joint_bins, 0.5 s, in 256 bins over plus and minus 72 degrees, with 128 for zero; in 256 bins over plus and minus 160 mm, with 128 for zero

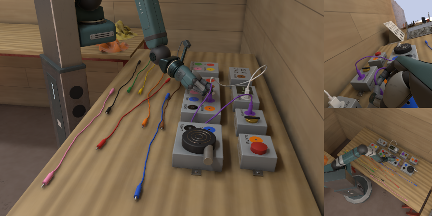R joints 84 55 103 -47 72, 170 -674 79, 64 -61 -46, -69 -73 1, 0, tips 18 37 106, 19 52 108, 7 45 63. Torso joints 681. Base. Camera -498 -1288 481, 53 71 -46, 80 -60 0

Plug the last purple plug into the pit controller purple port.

128 126 128 130 128 0 128 128 128 128 128 128 128 128 128 128 128 128 128
